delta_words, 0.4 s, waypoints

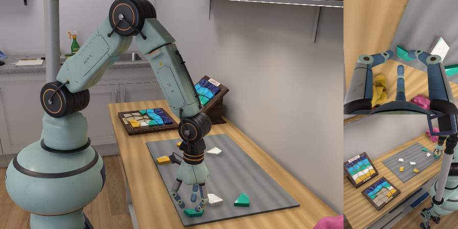R 68 600 812, -1 100 0, 98 1 20, 38, tips 0 -27 146, 23 13 147, -23 13 147. Base. Camera 654, 1 36 93, 100 -1 0

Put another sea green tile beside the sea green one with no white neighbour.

R right 1 down 17 tipnear 1 open 1t500500500i500501500m500500500 B500500500
